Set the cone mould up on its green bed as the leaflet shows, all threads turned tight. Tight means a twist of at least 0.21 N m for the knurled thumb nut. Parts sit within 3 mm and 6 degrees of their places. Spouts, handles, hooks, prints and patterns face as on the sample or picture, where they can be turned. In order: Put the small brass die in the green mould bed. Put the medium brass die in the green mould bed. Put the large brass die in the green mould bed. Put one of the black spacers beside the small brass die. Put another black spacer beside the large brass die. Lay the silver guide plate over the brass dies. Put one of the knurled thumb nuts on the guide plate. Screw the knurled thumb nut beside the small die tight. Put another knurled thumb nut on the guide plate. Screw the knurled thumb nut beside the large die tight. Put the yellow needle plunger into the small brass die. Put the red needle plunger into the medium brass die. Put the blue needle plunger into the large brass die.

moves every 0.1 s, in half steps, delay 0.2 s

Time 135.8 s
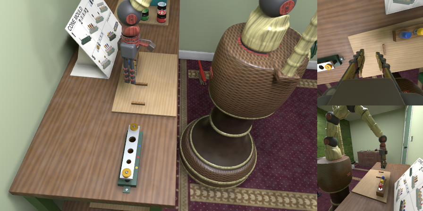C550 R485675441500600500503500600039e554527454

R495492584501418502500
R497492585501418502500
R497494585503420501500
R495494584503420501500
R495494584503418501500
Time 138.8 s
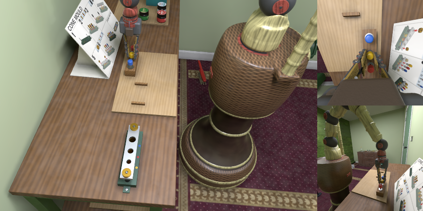C550 R481687486500600500400500507023e546534478

R498400494
R483410468
R469436439
R469468411
R479490394
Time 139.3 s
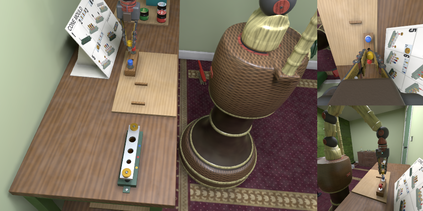C550 R478666480500600500400500507023e554524474

R493498386
R502498385
R507498387
R509498389
R509498389
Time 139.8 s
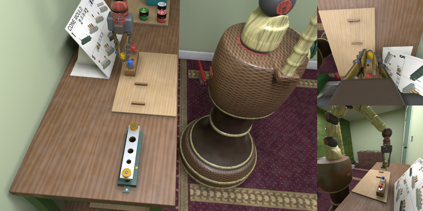C550 R475665450500600501400500507023e553525460

R511500388
R512500390
R514498389
R515496391
R516498390
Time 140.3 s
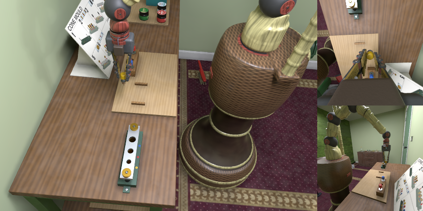C550 R478666421500600501400500507023e553527446

R516498388
R516498388
R514498389496500500500
R515498391
R515498391
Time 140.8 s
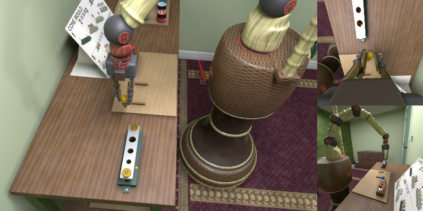C550 R482666391500600501400500507023e554531431

R516498390
R516498388
R514498389
R515504397
R513508409
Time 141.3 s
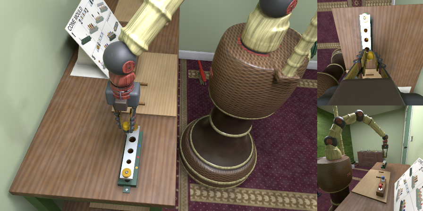C550 R486667358500600501400500507023e554539416

R510520438
R504524468
R503518490
hold
hold
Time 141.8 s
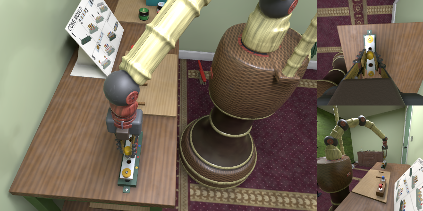C550 R487673346500600500400500507023e554546407

hold
R501512502504500500500
R500528500506500500500
R503534501
R501522502
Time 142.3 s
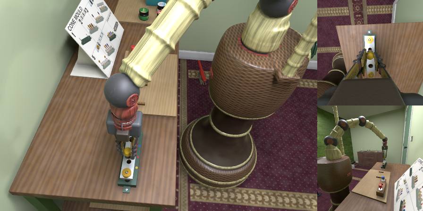C550 R487677346501600503400500507023e553549406

R503514503
R503512503
R503516501
R501518502
R501510502
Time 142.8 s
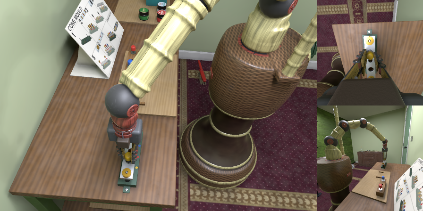C550 R487682346500600503400500507023e551553404

hold
hold
R503498501500500500511
hold
hold
hold
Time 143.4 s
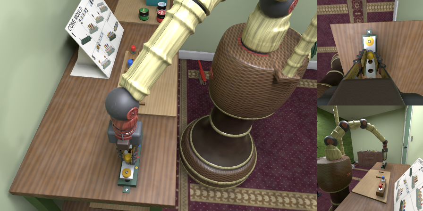C550 R487683346500600503400500507023e551554404

hold
hold
hold
hold
R501484504
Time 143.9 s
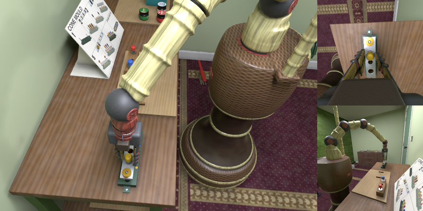C550 R487683346500600503400500507034e551554404

R501462504
R501438514501500502506
R503422535
R503432566500500500500
R499460595497500499500
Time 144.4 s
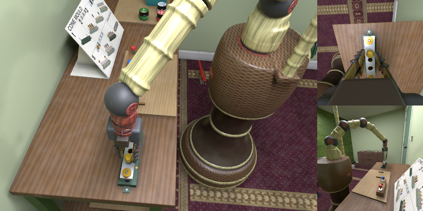C550 R487673349499600503400499507034e554546408

R498488613
R497500617
R499500617500500500500
R501500616
R499500617500500500500
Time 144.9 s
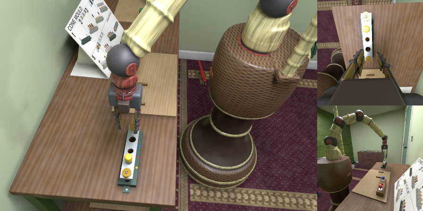C550 R486669376500600501400500507040e555534424

R499500617500500500500
R500500618500500500500
R500500618
R499500617
R499502617
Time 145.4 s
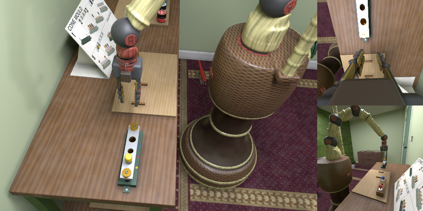C550 R485670404500600500400500507040e555528439

R497502617
R497500617
R497500617
R500500618
R500500618
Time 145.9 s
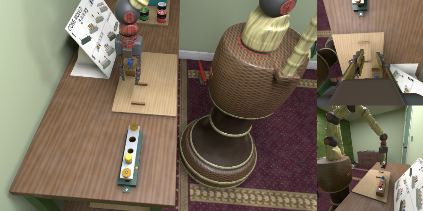C550 R484671437500600499400500507040e555525454

R500500618
R497500617
R497500617
R497500617
R497500617
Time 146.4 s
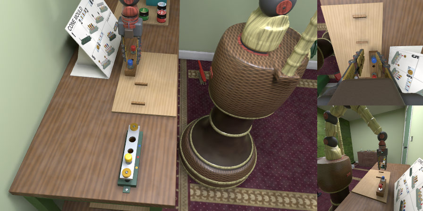C550 R483672465500600499400500507040e554525469

R497504615
R498510613
R498518591
R499526556
R501524523
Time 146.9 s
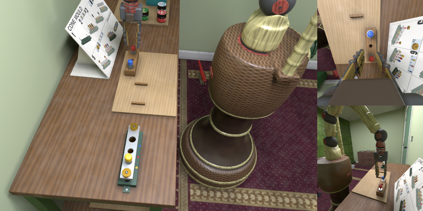C550 R482674495500600499400500507040e552528483

R500510506
hold
hold
hold
R500498500
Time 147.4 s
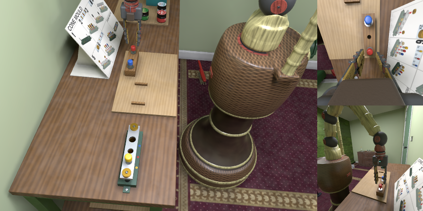C550 R482678500500600500400500507040e551530485

hold
R499498498
R499498498
hold
hold
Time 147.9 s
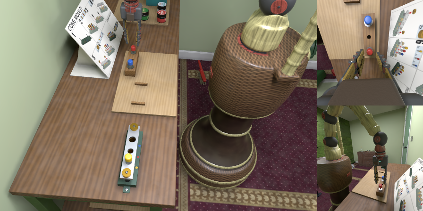C550 R481678500500600500400500507040e550530485

hold
R504510500
R504522500
R504532500
R503530501501500502474
R504528500
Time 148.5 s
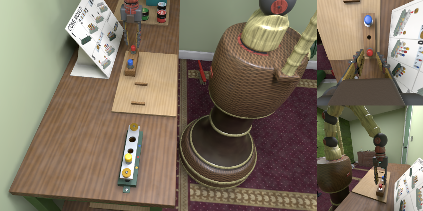C550 R481682500500600500400500507040e548533485

R502522499
R500510500
R502502499
hold
hold
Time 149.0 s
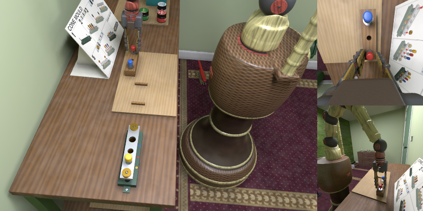C550 R482688500500600500400500507037e546536486

hold
hold
hold
hold
hold
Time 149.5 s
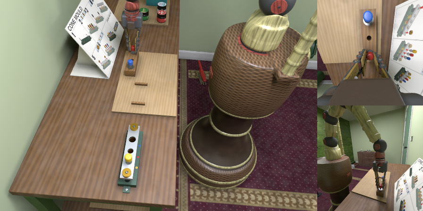C550 R482688500500600500400500507023e546536486

hold
R503494501
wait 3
R502474499
R504448499
R502416499
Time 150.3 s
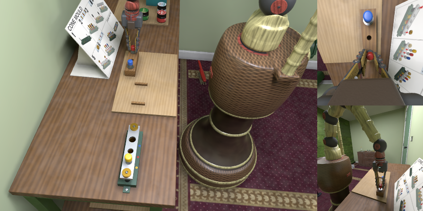C550 R482687500500600500400500507023e547535485

R505402491
R503412460
R506440422
R503472395
R503488385
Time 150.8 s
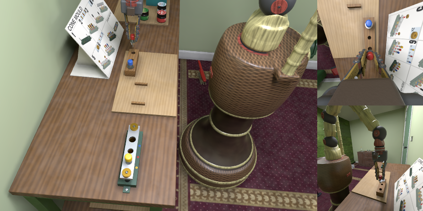C550 R482668495499600500400499507023e557523479

R505498384
R506498386
R507498387
R507498387
R506500386
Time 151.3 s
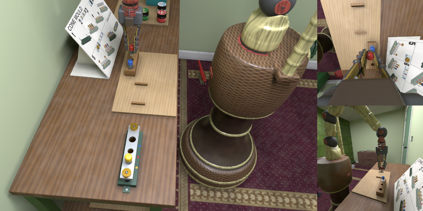C550 R483666465500600501400500507023e558521465

R506500386
R505500388
R505498388
R507498387
R507498387
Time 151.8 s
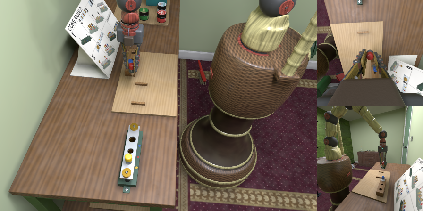C550 R485666435500600502400499507023e558523451

R504498386
R504498386
R504498386
R507498387497500499500
R505498388
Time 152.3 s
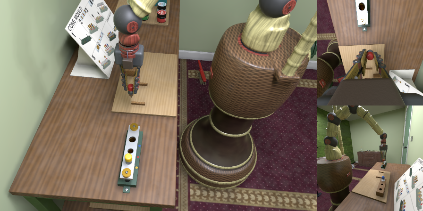C550 R486667402500600502400500507023e557527437

R505498388
R506498390
R506498390
R505502395
R505510405
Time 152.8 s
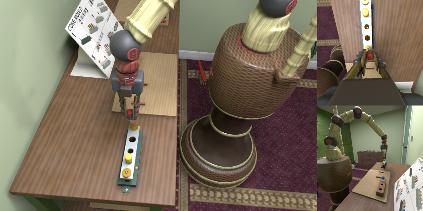C550 R487667375500600501400500507023e556534421

R505520436
R503526469
R501516493496500501500
hold
hold
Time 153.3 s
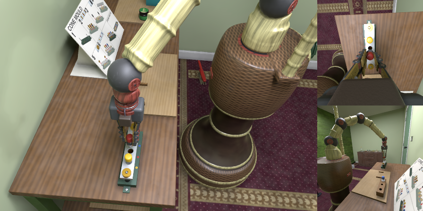C550 R488672356500600501400500507023e554542413

hold
hold
hold
hold
hold
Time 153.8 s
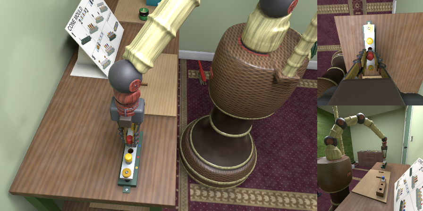C550 R488673356500600500400500507023e554542413

R503496503
hold
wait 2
R501514502
R501528502
R501532502
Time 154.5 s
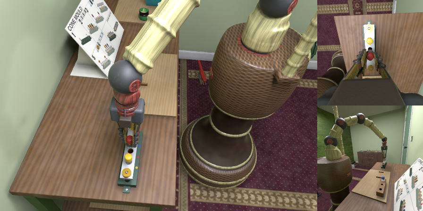C550 R488675357500600500400500507023e554542412

R500520500
R503514503
R503514503
R503516503
R503516501
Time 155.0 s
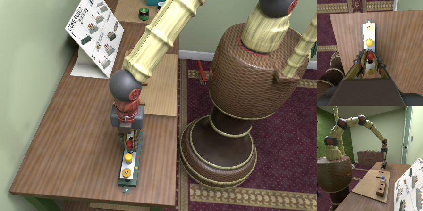C550 R488681357500600500400500507023e552546411

R501508502
R501500502
hold
hold
R503496503500500500511
hold
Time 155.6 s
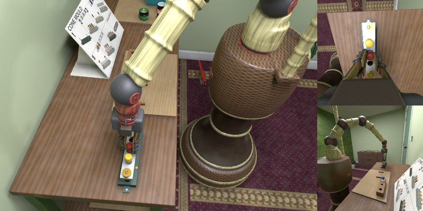C550 R488684357500600500400500507023e552548410

R503496501
hold
hold
hold
R501484502
R503462501
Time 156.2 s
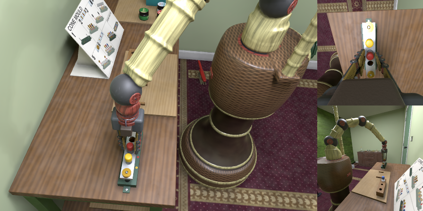C550 R488684356500600500400500507034e552548410

R503436512500500500506
R500416528
R500428558
R495464590
R496496614
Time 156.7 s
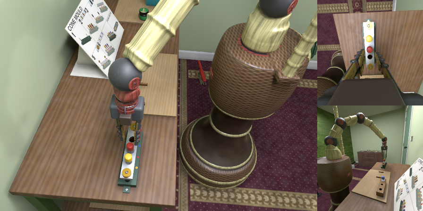C550 R488669362499600500400499507034e555538417

R494504619
R495502618
R495502618
R495500618
R495502618
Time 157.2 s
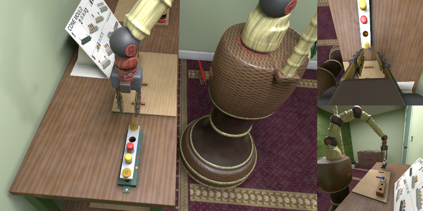C550 R485670392500600500400500507040e555531432

R495502616
R495502616
R493500617
R495502618
R495502618
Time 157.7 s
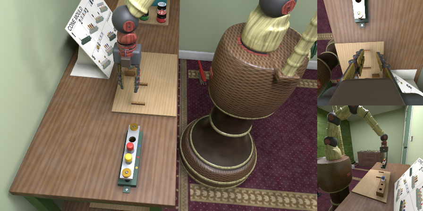C550 R483671422500600499400500507040e554527447

R495502618
R495502618
R495502616
R494504614
R493508613
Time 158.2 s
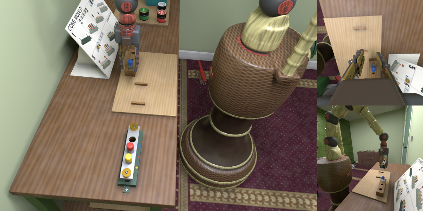C550 R481672453500600499400500507040e553526462

R495518590
R496526555
R499526524
hold
R503500501
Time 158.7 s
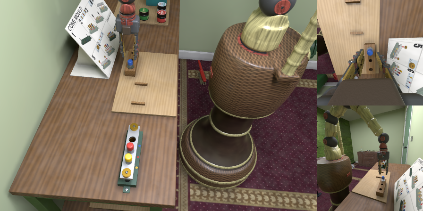C550 R480678472501600499400501507040e549529471

hold
hold
R501508504
R503522503
R503532503
